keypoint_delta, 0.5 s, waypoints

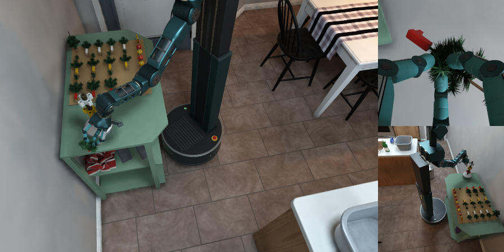R -428 1033 561, -47 70 -53, -5 -62 -78, 18, tips 0 -18 151, 15 9 152, -15 9 152. Base. Camera 2048, 2 85 53, 100 -2 0

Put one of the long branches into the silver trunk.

R499471511515519535539558553t500512494i485490491m513489492
